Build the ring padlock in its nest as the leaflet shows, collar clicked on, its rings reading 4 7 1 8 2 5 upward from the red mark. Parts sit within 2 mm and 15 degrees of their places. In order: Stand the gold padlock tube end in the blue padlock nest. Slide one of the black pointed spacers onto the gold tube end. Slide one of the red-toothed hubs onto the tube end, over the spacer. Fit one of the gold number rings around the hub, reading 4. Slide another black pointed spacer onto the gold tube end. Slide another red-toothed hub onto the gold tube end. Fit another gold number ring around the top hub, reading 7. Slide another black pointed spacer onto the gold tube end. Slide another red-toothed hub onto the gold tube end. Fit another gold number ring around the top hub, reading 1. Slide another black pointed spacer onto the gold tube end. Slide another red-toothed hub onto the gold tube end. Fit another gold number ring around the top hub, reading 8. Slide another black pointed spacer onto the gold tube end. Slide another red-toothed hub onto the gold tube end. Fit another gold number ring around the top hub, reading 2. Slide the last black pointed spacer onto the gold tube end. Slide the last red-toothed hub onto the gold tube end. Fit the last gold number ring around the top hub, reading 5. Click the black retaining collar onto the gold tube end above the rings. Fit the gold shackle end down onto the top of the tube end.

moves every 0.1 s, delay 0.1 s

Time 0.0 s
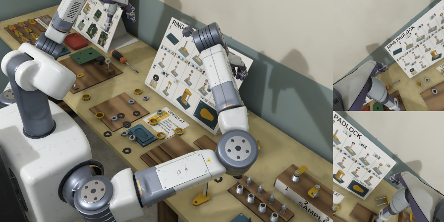C541 R548673494500600500576500565096t515488623i521606624m504606625r487607622l472604602e544663405 L460662570500600500424500435096t515512623i521394624m504394625r487393622l472396602e394680554

hold
B500505500
B500518500
B501535500
B501546500
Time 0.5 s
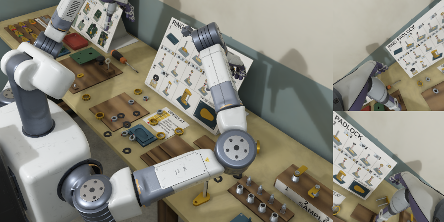C541 R545673498500600501576500565096t515488623i521606624m504606625r487607622l472604602e540663410 L457662574499600501424500436096t515512623i521394624m504394625r487393622l472396602e390680559

B500547500
B500540500
B501525500
hold
